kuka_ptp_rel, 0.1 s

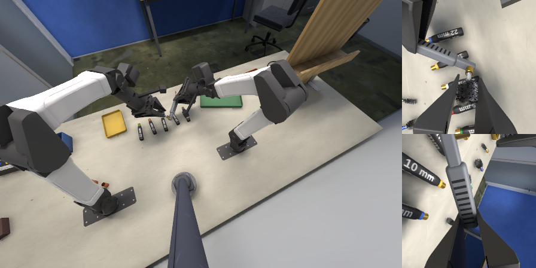R joints 15 -15 146 -6 68 60, 367 -117 102, 64 56 -53, 21 53 82, 21. L joints 39 17 91 60 68 102, 304 -35 128, -9 -41 -91, -88 47 -12, 28. Camera -102 -28 626, 42 -20 -88, -43 -90 0

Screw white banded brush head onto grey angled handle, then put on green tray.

R: GRIP(16.2)
L: PTP_REL {A1 0.06, A2 0.05, A3 -0.12, A4 0.63, A5 -0.05, A6 3.08}
L: GRIP(25.4)
